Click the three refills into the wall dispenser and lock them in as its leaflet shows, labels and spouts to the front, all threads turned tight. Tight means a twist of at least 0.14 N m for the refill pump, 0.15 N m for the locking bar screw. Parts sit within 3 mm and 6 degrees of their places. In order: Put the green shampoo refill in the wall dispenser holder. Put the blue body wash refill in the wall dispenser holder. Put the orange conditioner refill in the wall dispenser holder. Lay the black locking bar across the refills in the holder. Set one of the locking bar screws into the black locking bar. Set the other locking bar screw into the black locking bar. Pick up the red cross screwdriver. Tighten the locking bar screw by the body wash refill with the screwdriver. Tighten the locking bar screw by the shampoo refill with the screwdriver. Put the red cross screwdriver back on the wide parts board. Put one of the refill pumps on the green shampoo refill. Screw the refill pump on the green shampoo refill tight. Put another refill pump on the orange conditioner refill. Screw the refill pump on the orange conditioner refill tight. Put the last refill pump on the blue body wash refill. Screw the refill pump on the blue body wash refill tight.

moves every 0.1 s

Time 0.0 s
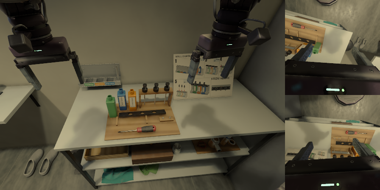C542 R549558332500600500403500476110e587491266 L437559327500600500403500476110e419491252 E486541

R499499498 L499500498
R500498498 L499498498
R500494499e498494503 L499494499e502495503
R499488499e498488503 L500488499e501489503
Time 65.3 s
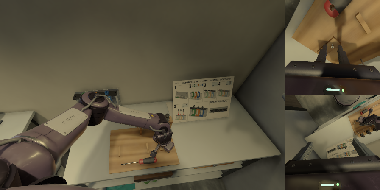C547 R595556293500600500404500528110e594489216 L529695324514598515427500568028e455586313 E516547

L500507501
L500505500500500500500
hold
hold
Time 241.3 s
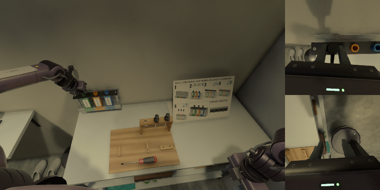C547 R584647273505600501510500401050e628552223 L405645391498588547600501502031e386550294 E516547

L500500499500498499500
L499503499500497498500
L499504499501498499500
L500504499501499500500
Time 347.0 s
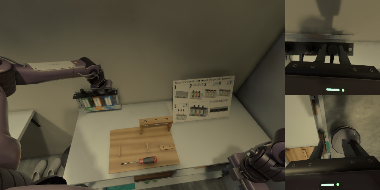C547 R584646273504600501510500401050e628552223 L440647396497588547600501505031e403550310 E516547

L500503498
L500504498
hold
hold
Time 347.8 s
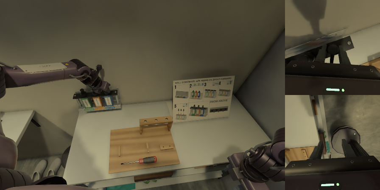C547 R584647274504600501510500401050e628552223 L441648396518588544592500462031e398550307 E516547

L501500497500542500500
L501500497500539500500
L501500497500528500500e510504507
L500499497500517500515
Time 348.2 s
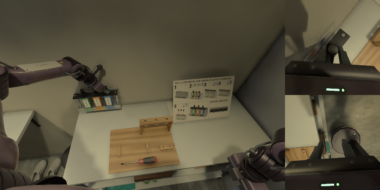C547 R584647273504600501510500401050e628552223 L441648395537588530563500422031e399551307 E516547

L500499498500508500500
hold
L500499498
L500499498500500500500
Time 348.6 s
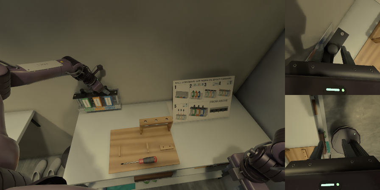C547 R584647273505600501510500401050e628552223 L441648395538588528560500420046e400552308 E516547

hold
L500497499
L496487495
L490476491500499500500
L488471488500492500500
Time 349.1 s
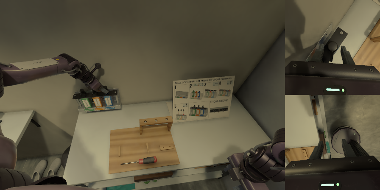C548 R584647273504600501510500401050e627552222 L439643393538588528560500420046e396549305 E516547

L491473487500482500500
L499481488500466500500
L506490490500452500500
L510496494500447501500
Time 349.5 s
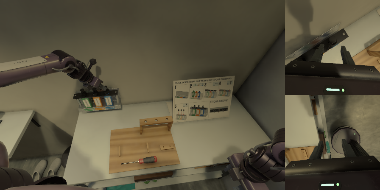C547 R584646273505600501510500401050e628552223 L438634389520588543591500458046e389548298 E516547

L512499497499448501500
L512499500500448500500
L511500502500447500500
L510501504500447500500
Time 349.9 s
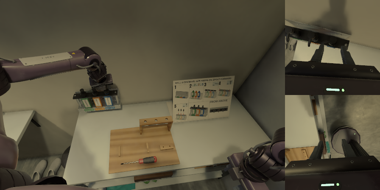C547 R584647274504600501510500401050e628552223 L442634389483589543593500536046e403548310 E516547

L508504505500448500500e572504536
L503510507500454501500e575503527
L495517509500464501500e565515517
L490522507501476500500e545522509
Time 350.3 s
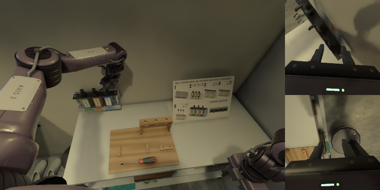C547 R583647273504600501510500401050e627552223 L443639393459588523550501587046e431552321 E516547

L487523504501488500500
L489517502500496500480
L492511500
L497505500
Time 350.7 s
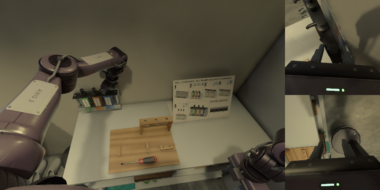C548 R584646273505600501510500401050e628552222 L440647395457588518539501592046e438557322 E516547

L499501499
hold
hold
hold
hold
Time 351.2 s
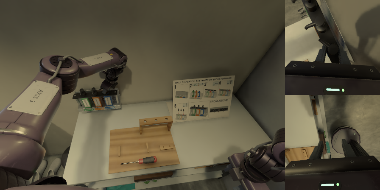C547 R583646273504600501510500401050e627552222 L439647395457588518539501592031e438558322 E516547

hold
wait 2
L498499497
hold
hold
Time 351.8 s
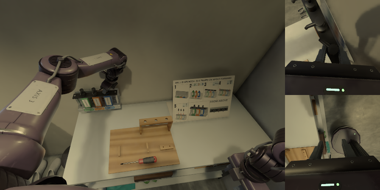C548 R583646273504600501510500401050e627552222 L439647395457588518540501592031e437558322 E516547

L498499498500516500500
L498500499500534500500
L498500499500545500500e444490485
L499500499500551500500
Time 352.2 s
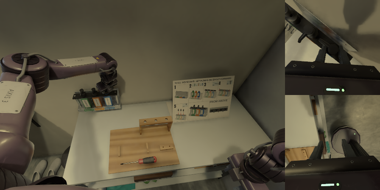C548 R583647273504600501510500401050e627552222 L439648395472588538581500558031e419554318 E516547

L499500499499554500500
L500500498499556500500
L500500498499555500500
L500500498499555500500
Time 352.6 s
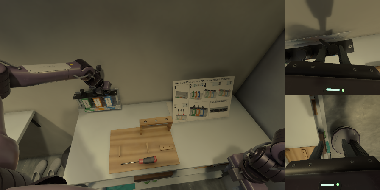C547 R584647273504600501510500401050e628552223 L441648396510588546598500478031e400551308 E516547

L500500497500553500500
L500500497500548500500e502505503
L500500497500535500500
L499499497500522500500
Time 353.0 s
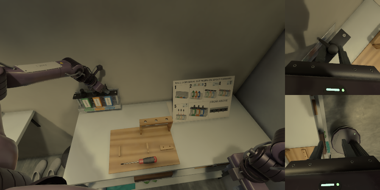C548 R584647273504600501510500401050e628552222 L441648395535588531567500425031e398551306 E516547

L499499497500511501500
L499499497500504501515
hold
hold
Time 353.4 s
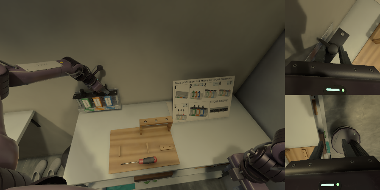C548 R584647273505600501510500401050e628552222 L441648395537588529561500421041e400551307 E516547

hold
L500499500500499500500
L500500501500485500500
L500500500500468500500
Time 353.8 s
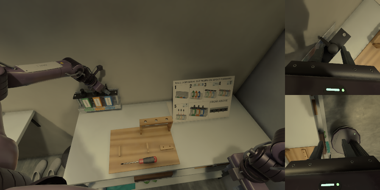C548 R584647273505600501510500401050e628552223 L441648395532588534573500432046e399551307 E516547

L498499499500455500500
L498498499500447500500
L499498499500445501500
L500499500500445501500
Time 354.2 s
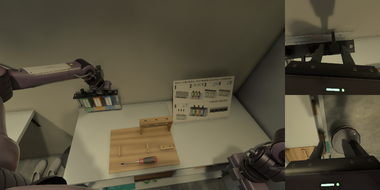C547 R584647274505600501510500401050e628552223 L440648396498589546600500505046e400554308 E516547

L499500500500445500500
L499500499500445500500
L498499498500447501500e561513526
L498499496500452501500
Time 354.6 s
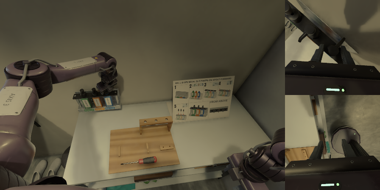C548 R584647273504600501510500401050e627552223 L439649395465588531565500576046e419559317 E516547

L500499496500464501500e558508514
L500499496500478501480e544503508
L499497498500489500500
L498498498500496500500
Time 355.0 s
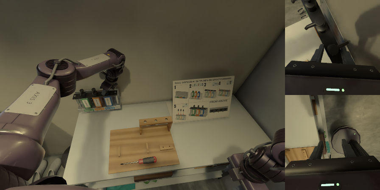C548 R583647273504600501510500401050e627552222 L439648395457588518540500592046e435560321 E516547

hold
hold
hold
hold
hold
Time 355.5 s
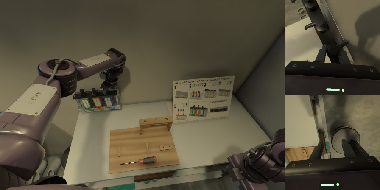C548 R583647273504600501510500401050e627552222 L439648395457588519540500592031e436560321 E516547

hold
L498500498500515500500
L499500499500530500500
L498500499499541500500
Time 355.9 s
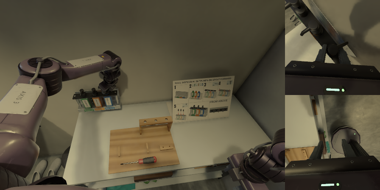C548 R583647273504600501510500401050e627552222 L439648395464588531565500576031e426558320 E516547

L499500499499550500500
L499500499499554500500
L500500498499556500500
L500500498499556500500e468492480
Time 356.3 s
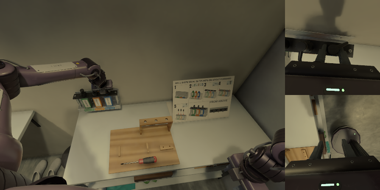C547 R584647273504600501510500401050e628552223 L440648396498588547600500504031e403553310 E516547

L500500497500556500500
L500500497500554500500
L500500497500550501500
L499500496500538501500
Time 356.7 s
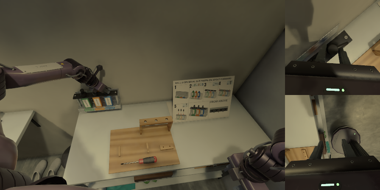C547 R584647273504600501510500401050e628552223 L441648396532588535574500433031e398551306 E516547

L499500497500525500500
L499500497500513500500
L499500497500505501515
L498500497500502501500
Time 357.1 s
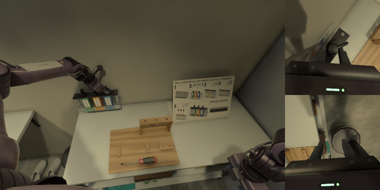C548 R583647273504600501510500401050e627552222 L441648395537588529562500421031e400551308 E516547

hold
hold
L501498499
L498490496
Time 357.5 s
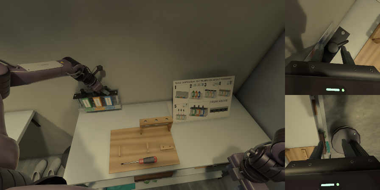C547 R584647273505600501510500401050e628552223 L441648395537588529561500421046e400551308 E516547

L493479492
L489472489501495500500
L490471487500486500500
L496478488500471500500
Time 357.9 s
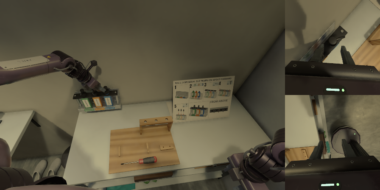C547 R584647273505600501510500401050e628552223 L436637391532588535573500432046e392547301 E516547

L504488490500455500500
L509495493500448500500
L512498496500447500500
L513499500500447500500
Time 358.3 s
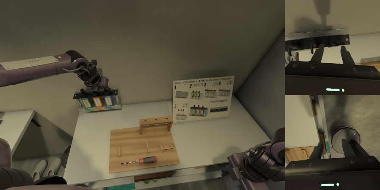C547 R584647274505600501510500401050e628552223 L440635389498588547600500503046e393547302 E516547

L512499502500447500500
L510500504500447500500
L508503505500447500500e570509537
L503510506500452501500e576506530
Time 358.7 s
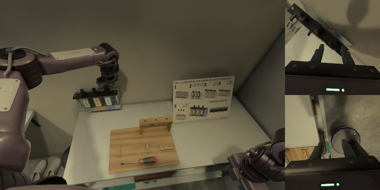C547 R584647273504600501510500401050e627552223 L444636391466588532568500574046e416549317 E516547

L496518508500462501500e567512519
L490521508500474500500
L488523504500487500500
L488518502501496500480
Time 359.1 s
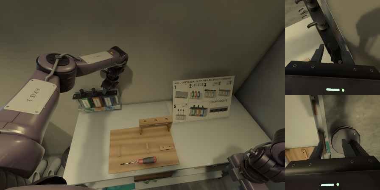C548 R583647273504600501510500401050e627552222 L440646394456588518540501592046e436556322 E516547

L491511501
L495505500
L499502498500500500500
hold
